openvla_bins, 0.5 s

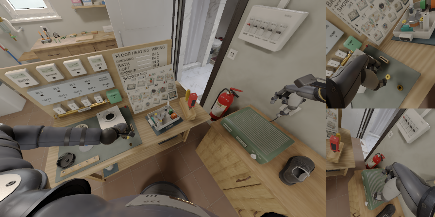R 454 -5 435, 0 64 77, 28 -74 61, 37, tips 15 11 124, 15 82 126, 6 44 74, -10 40 66, -22 39 60. L -242 171 713, 0 64 77, 5 77 -64, 14, tips 15 -26 125, 15 -68 125, 7 -43 74, -10 -41 66, -22 -39 59. Base. Head 8 50. Camera 718, 0 -64 -77

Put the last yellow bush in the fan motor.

128 128 128 128 128 128 97 128 128 128 128 128 128 128 128 128 128 128 128 128 128 128 128 144 146 128 128 128 40 128 128 128 128 128 128 128 128 128 128 128 128 128 128 128 128 128 128 128 128
